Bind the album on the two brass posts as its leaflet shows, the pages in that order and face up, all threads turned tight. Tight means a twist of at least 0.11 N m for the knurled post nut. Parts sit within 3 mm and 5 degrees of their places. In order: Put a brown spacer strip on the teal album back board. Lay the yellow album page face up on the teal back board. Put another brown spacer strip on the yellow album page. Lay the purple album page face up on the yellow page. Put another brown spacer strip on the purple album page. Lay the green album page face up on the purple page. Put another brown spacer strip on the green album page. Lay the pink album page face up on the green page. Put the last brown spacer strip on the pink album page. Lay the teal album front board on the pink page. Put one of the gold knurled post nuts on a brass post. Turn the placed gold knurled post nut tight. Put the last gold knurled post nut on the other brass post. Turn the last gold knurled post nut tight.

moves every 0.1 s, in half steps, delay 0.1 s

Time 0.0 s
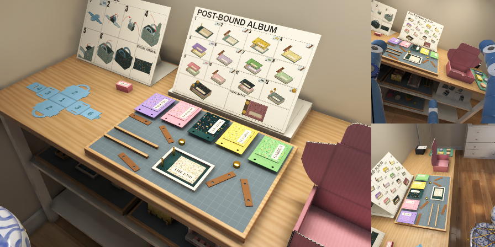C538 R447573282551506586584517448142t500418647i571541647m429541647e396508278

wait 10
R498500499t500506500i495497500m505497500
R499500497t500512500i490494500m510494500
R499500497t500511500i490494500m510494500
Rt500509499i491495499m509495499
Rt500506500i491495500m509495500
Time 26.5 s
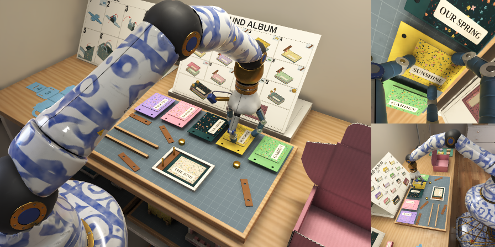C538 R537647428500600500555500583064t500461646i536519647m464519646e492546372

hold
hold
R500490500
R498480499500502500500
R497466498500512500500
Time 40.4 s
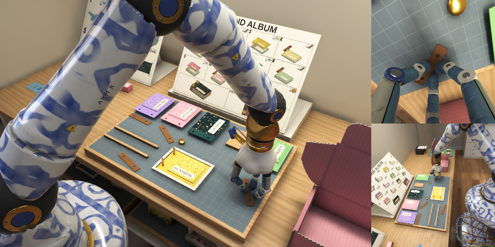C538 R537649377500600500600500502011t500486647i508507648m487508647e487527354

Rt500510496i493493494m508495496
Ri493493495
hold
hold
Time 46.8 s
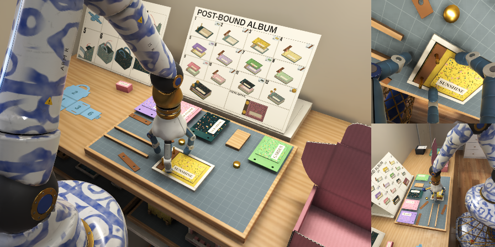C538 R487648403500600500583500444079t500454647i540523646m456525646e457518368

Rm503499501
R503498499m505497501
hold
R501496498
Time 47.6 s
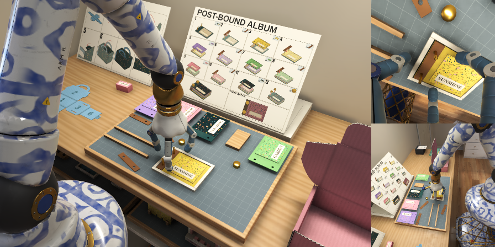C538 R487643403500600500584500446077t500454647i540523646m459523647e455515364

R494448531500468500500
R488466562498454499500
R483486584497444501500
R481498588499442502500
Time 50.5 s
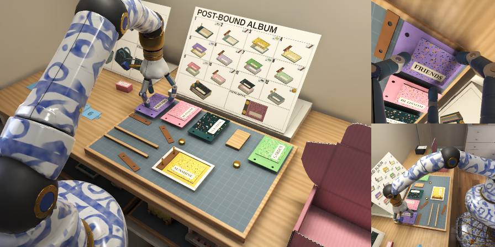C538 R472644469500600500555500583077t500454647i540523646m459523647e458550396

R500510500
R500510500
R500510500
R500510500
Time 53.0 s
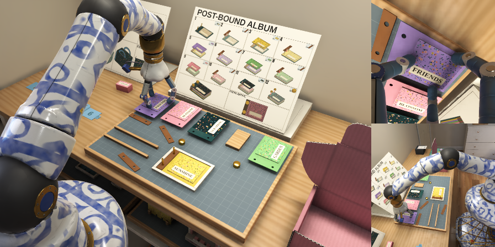C538 R472646469500600500555500583064t500461646i536518646m464519646e459551396

R501460494502510501500
R506450485500522500500
R516458459500534500500
R527472431500544500500
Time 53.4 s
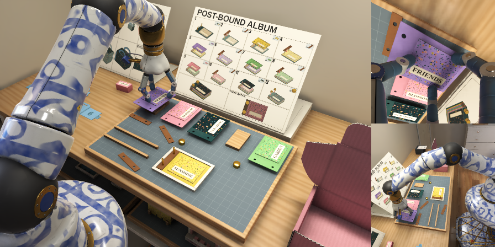C538 R473638467500600501564500577064t500461646i536518646m464519646e458546394

R535486412500550500500
R535496409499552502500
R536502410499552502500
R537504409499552502500
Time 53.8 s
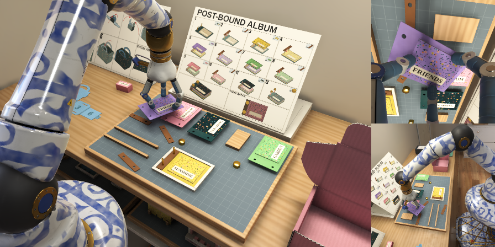C538 R481636449500600501588499548064t500462646i536518646m464519646e459532384

R536502410497552501500
R535502412497552501500
R536502410499552502500
R537502409500550500500
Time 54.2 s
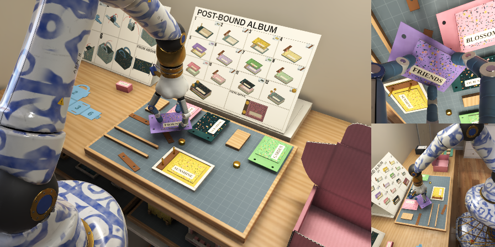C538 R489637430500600501599500511064t500462646i536518646m464519646e459524374

R536502408498552499500
R535504409497552501500
R536504410499550502500
R534502414500548500500
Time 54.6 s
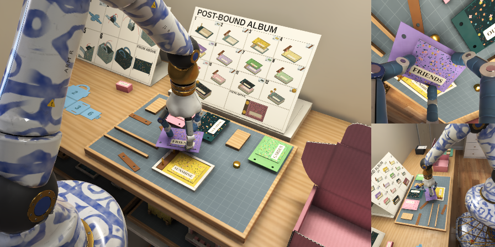C538 R497638411500600501596501473064t500462646i536518646m464519646e460518366

R530502425498542499500
R524502440497532501500
R516502459499520502500
R511500472500510500500
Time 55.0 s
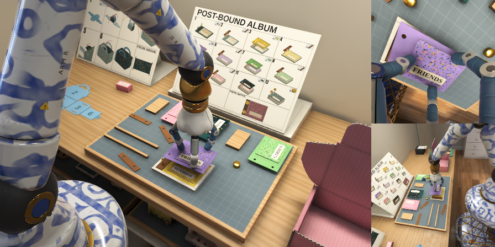C538 R503638396500600501585501447064t500462646i536518646m464519646e461515361

R505500487498504499500
R502500497
hold
hold
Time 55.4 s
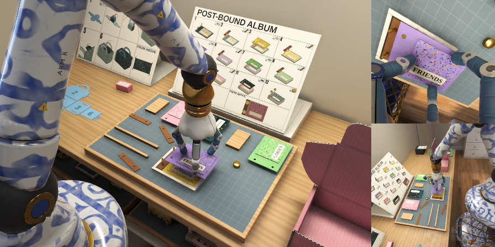C538 R504638393500600501583500445064t500462646i536518646m464519646e461515359

R497498501
R495500502
R490500501
R489500503500502500500
R489498503
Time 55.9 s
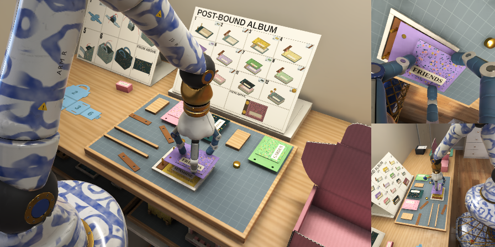C538 R503638393500600500583500445064t500462646i536518646m464519646e461515359

R490498501
R490500501
R489500503
R489500503500502500500
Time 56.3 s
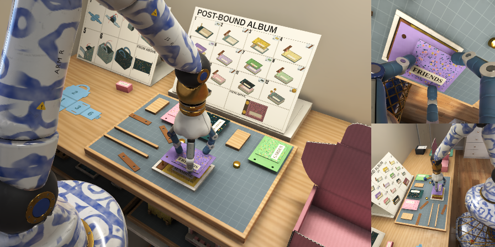C538 R501638394500600500583500444064t500462646i536518646m464519646e459514359

R489500503
R490502501
R492504502
R495506502
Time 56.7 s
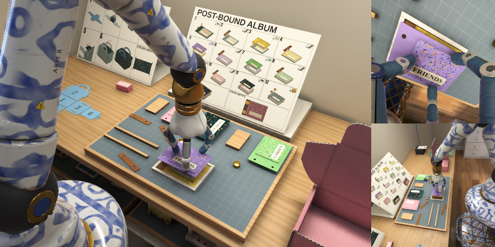C538 R498638394500600500582500443064t500462646i536518646m464519646e458514359

R497510501
R500510500
R501510498
R500510500
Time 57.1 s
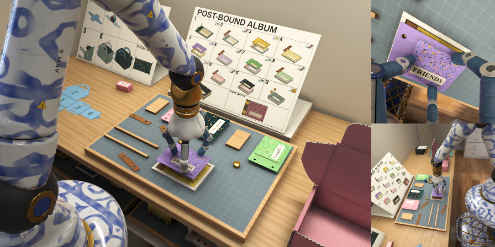C538 R498640395500600500582500443064t500462646i536518646m464519646e459514361

R500510500
R500508500
hold
hold
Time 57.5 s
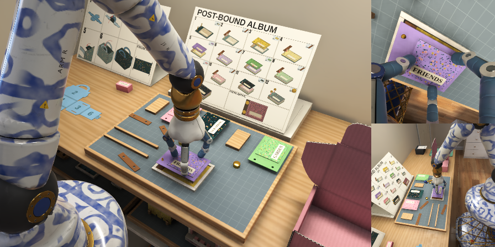C538 R498642395500600500582500443064t500462646i536518646m464519646e460515362

hold
hold
R500500500500502500500
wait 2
R502500501
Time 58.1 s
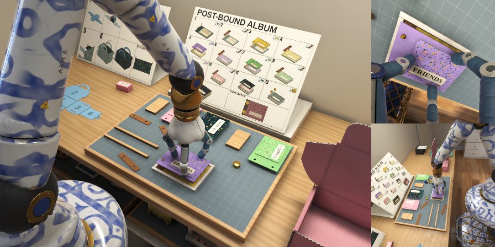C538 R498643395500600500582500442064t500462646i536518646m464519646e460515362

R500506500
R500510500
R500510500
R500510500
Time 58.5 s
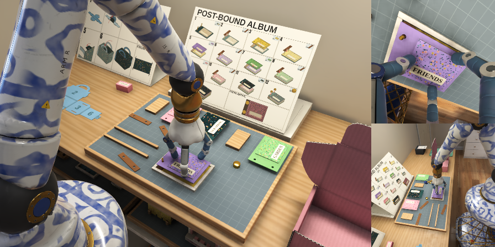C538 R498644395500600500582500442064t500462646i536518646m464519646e460516363

R500512500
R500512500
R500510500
R500506500
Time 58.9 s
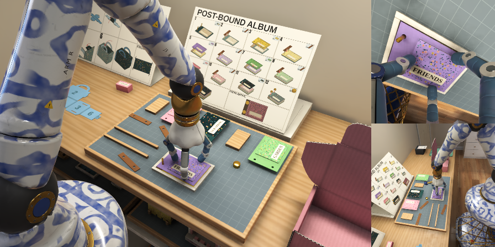C538 R498647395500600500582500442064t500462646i536518647m464519646e461517364

R500500500
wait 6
Rt500501500i493498499m507498499
R500498500t500496500i498502500m501501500
Rt500492500i503505500m497504500
Ri504505500m496505500
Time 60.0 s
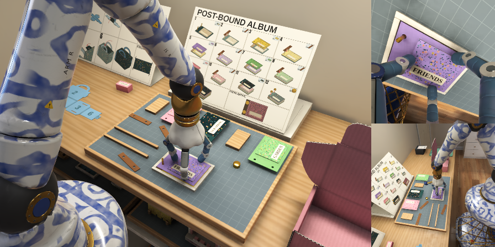C538 R498646395500600500582500442065t500460646i536519647m464519646e462517364

Ri505504500m496504500
Ri503502500
Rm499500500
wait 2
R500498500
R500492500
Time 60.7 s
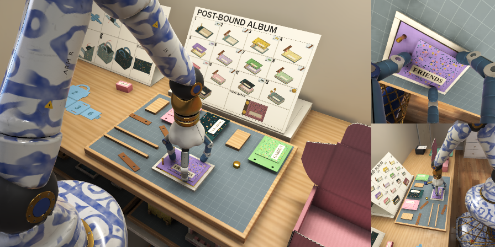C538 R498646395500600500582500442077t500454646i541524647m460523646e461517364

R500486500
R500476500
R500466500
R501466498
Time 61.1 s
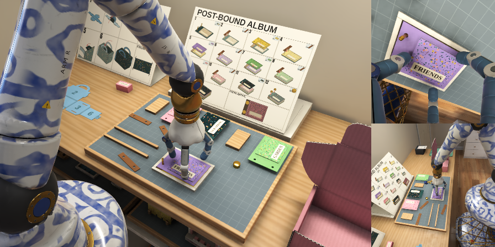C538 R498644395500600500582500442077t500454646i541524647m460523646e460516362

R501476498
R500488500
hold
hold
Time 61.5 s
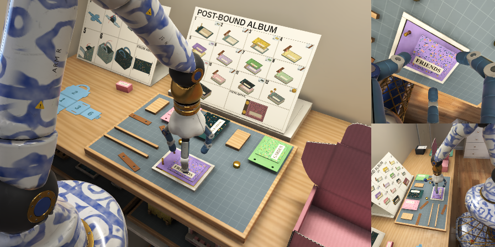C538 R498638395500600501582500442077t500454646i541524647m460523646e458514359

R499492502500494500500t500501500i499499500m501499500
R497482510500486500500t500507500i494496500m506496500
R489480528500474500500t500512500i490494500m510494500
R483486548500462500500t500512500i490494500m510494500
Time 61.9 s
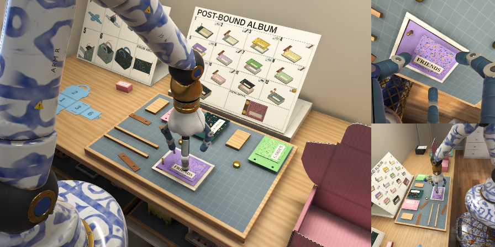C538 R497636395500600500584500446073t500456646i539523647m461522646e457513359

R477494565500450500500t500511500i489494500m510494500
R474500579500444500500t500511500i489494500m510494500
R472504583500442500500t500501500i497498499m503499499
R471506585500442500500t500505499i493496498m507496498
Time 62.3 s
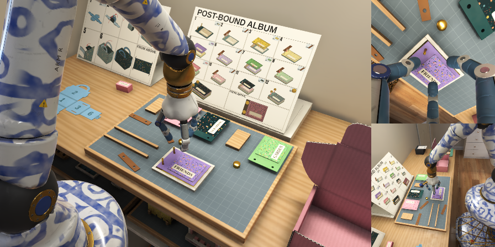C538 R493635408500600500598500478043t500471646i526515647m474515647e457515363

R470506582502442501500t500503500i497498500m504498500
R471510580502442501500t500502500i497498500m503499500
R477522565500448500500t500500501i501500501m499501501
R483534548500458500500t500501500i499499500m501499500
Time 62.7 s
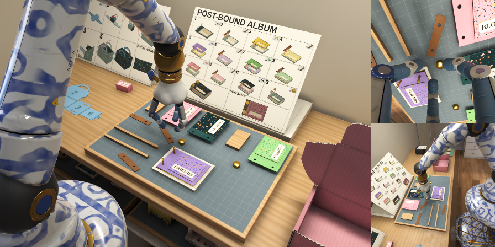C538 R486636426500600500598500521033t500475646i521512646m479512646e458521371

R490534531502474501500t500505499i494497498m505497498
R494526515t500501500i499500500m501499500
R498514503t500503499i496498499m504498499
Rt500498501i502501502m498501502
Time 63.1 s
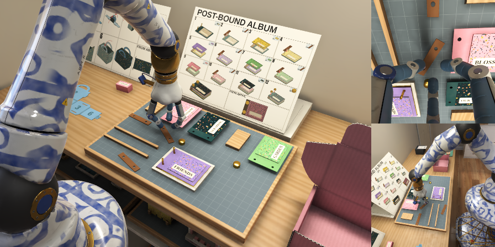C538 R483643433499600499591501541027t500478646i519511645m481511645e460526377

R500500500501500498500i502501501m498501501
hold
hold
R501500498
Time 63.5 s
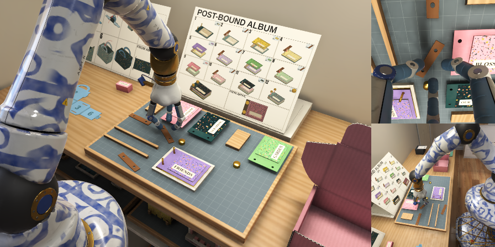C538 R483644433500600500591500541031t500476647i520512647m480512646e459526378

R503504499
R503508499
R503510499
R501512498
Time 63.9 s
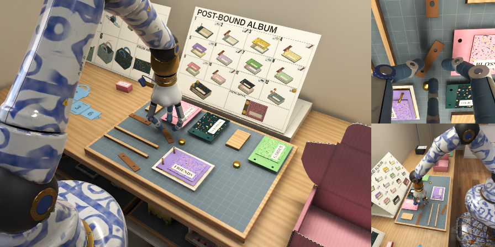C538 R484644433500600500591500541032t500476647i521512647m479512646e460527378

R500512500
R500510500500498500500
R500510500
R500510500
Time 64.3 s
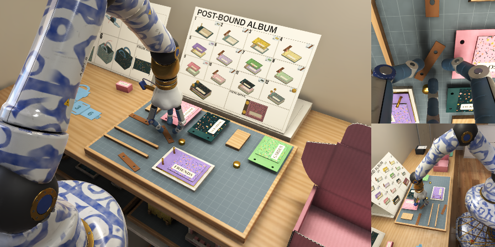C538 R484647433500600500591500541032t500476647i521512647m479512646e460528379

R500512500
R500512500
R501510498
R500508500
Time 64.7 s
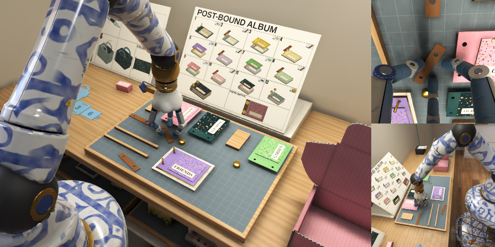C538 R484649433500600500591500542032t500476647i521512647m479512646e461529380

R500506500
R500500500
hold
hold
